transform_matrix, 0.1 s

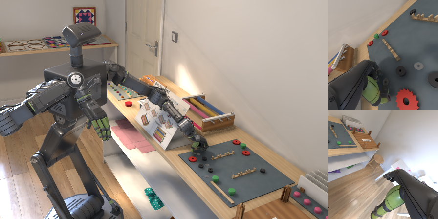R 401 -270 1172, 0 0 -100, 100 -8 0, 96, tips 15 -12 123, 21 106 124, 4 106 125, -13 107 122, -28 104 102. L 598 340 814, -1 -1 -100, -50 -86 1, 18, tips 17 -24 107, 17 -70 108, 6 -43 74, -10 -40 66, -21 -39 59. Base. Camera 1207 -1142 1857, -45 78 -44, 85 52 6
right matrix: 0.081 0.997 0.001 0.401 0.997 -0.081 -0.003 -0.270 -0.003 0.001 -1.000 1.172; gripper: 0.096; thumb: 0.015 -0.012 0.123; index: 0.021 0.106 0.124; middle: 0.004 0.106 0.125; ring: -0.013 0.107 0.122; little: -0.028 0.104 0.102
left matrix: 0.865 -0.502 -0.007 0.598 -0.503 -0.865 -0.005 0.340 -0.003 0.008 -1.000 0.814; gripper: 0.018; thumb: 0.017 -0.024 0.107; index: 0.017 -0.070 0.108; middle: 0.006 -0.043 0.074; ring: -0.010 -0.040 0.066; little: -0.021 -0.039 0.059
base: 0.000 0.000 0.000

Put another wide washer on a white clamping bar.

right matrix: 0.081 0.997 0.002 0.401 0.997 -0.081 -0.004 -0.270 -0.004 0.003 -1.000 1.172
left matrix: 0.864 -0.503 -0.005 0.598 -0.503 -0.864 -0.005 0.340 -0.002 0.007 -1.000 0.808; middle: 0.006 -0.044 0.074; ring: -0.010 -0.041 0.065; little: -0.021 -0.040 0.059
